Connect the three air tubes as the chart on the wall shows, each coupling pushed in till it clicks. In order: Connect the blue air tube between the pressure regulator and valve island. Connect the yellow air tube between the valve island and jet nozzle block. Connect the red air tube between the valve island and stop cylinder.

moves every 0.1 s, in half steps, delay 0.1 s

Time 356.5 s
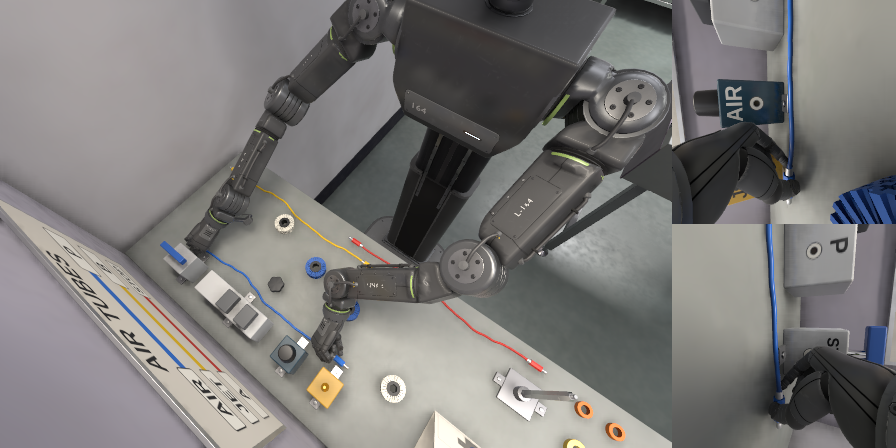C563 R396711341434573519472500404005t512527603i513554604m505536562r492534555l482533549e467643409 L496711264536573442585500553010t511477605i512445605m505464562r492466555l482467550e558631293

R503498503t501505498i501492498m500500497l501501498 L504500498t501493500i501507500
R503498503t501501500i501495499r500500498 L504500498t501493499i501509499
Rt501502499m500500497r500500498l500500498 Lt500493499i501509499
Ri501495499r500500498l500500498 Lt501495499i501507498
R503494503t501504499m500500497r500500498 L506496500t501491497i502511496m500500498r500500498l501500498
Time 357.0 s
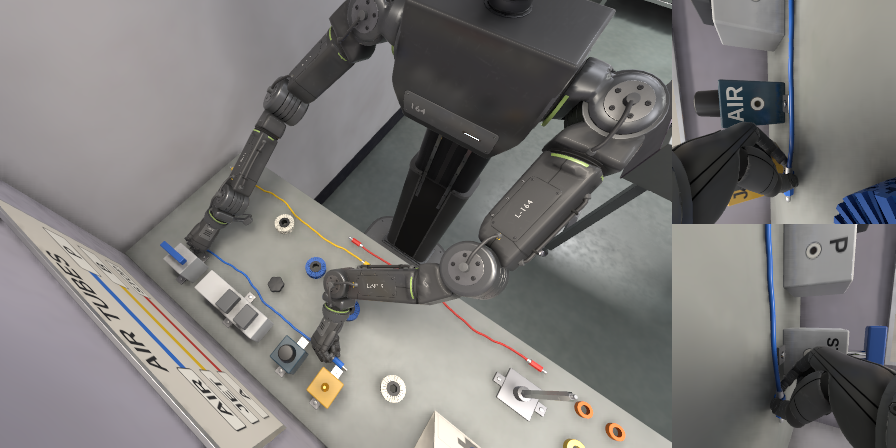C563 R396711341435573519472500404002t513529603i514551604m505537557r492534551l482534546e467642410 L496711264536573442585500553002t512470605i513448607m505464562r492466555l482467550e559630292

R503484503500500500500r500500498l500500498 L506486500t502487496i503515495m500500497
R504468501t500503500i500496499m500500498r500501498 L504470501r500500497
R509446502t500501500i500499500m500501499l500501499 L503446506t501490497i501511497m500500497l501500498
R512426505m500501501r500502500l500501500 L505426510t500492498i500509498r500500498l500500498e511458458
R514406505m500500502r500501501l500500501 L505406512t501492498m500500497r500499498e510448453
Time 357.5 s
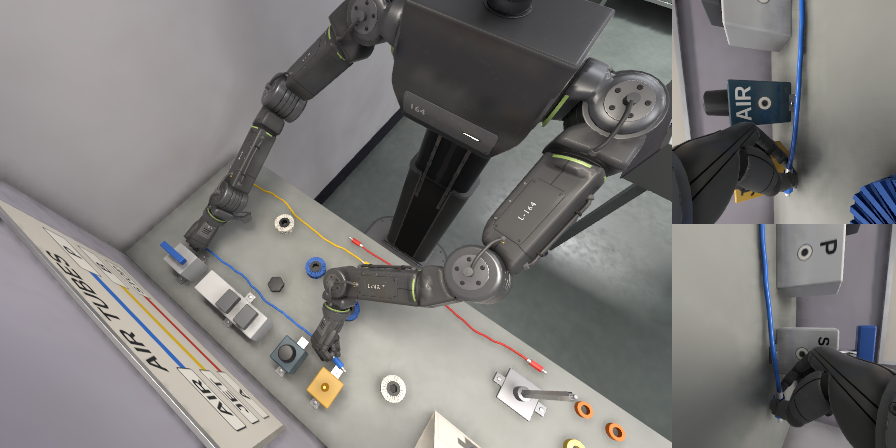C563 R396707341435573519472500404003t513528604i513551604m505537554r492534548l482534544e466641413 L496707264536573442585500553001t512470605i514450606m505463559r492466552l483467548e560628290

R519396506t500502500i500498500l500499502 L504396517t501491497i502510497l500499499e495422452
R519392506t500503499i500497499r500500501 L502392518t501491497i502510497l500499499e471388460
R517398505t500504499i500496499 L504398514t501489497r500499499l500499499e456368471
R514410505t501505499i501495499l501501499 L505410512i501511496m500499499r500499498l500499499e458372484
R513430504t501506498i501495498m500501499r500500499 L506430508t501488496i501512495m500499498l500499498e467404495
